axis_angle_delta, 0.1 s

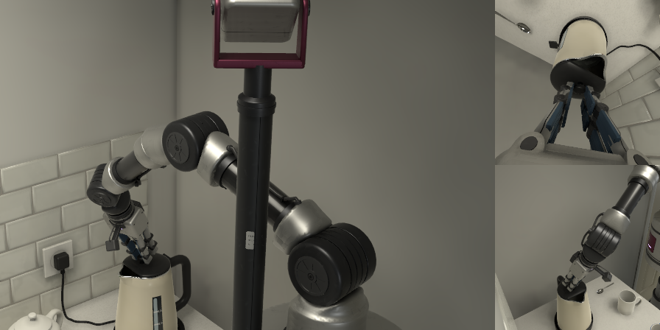R 516 418 258, 45 -22 -87, 44 90 0, 23. Camera -1207 97 1262, 91 4 -40, 6 -100 4

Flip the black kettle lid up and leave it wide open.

position: 0.1 -0.2 0.4; rotation: 0.88 -0.47 0.00 1.5; gripper: 1.7
